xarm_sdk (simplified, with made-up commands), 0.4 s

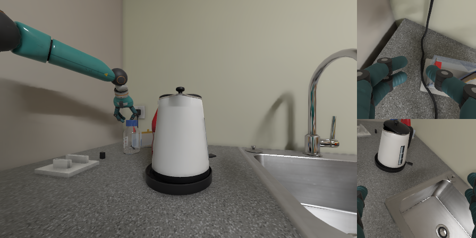R 404 -90 295, 27 87 -42, 93 -12 36, 126, tips 0 -75 146, 12 74 147, -12 74 147. L 425 734 153, 36 54 -76, 81 -58 -3, 24, tips 0 21 145, 12 -20 147, -12 -20 147. Base. Head 46 0. Camera 171 65 154, 70 72 0, 72 -70 0
right.set_servo_cartesian([403.5, -89.8, 295.3, 139.3, -56.6, 118.4])
right.set_gripper_position(850)
right.move_thumb(0.0, -74.9, 145.6)
right.move_index(11.5, 73.6, 146.7)
right.move_middle(-11.5, 73.6, 146.7)
left.set_servo_cartesian([425.2, 733.9, 152.7, -178.0, -40.3, 53.2])
left.set_gripper_position(161)
left.move_thumb(0.0, 21.0, 145.3)
left.move_index(11.5, -19.9, 146.5)
left.move_middle(-11.5, -20.0, 146.5)
base.move(0.0, 0.0, 0.0)
head.move(45.8, 0.1)

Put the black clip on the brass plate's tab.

right.set_servo_cartesian([403.4, -90.5, 295.1, 139.3, -56.6, 118.4])
left.set_servo_cartesian([338.1, 721.0, 147.6, -178.3, -39.6, 70.0])
left.set_gripper_position(168)
left.move_thumb(0.0, 21.6, 145.2)
left.move_index(11.5, -20.6, 146.5)
left.move_middle(-11.5, -20.7, 146.5)
base.move(-0.2, 0.0, 0.0)
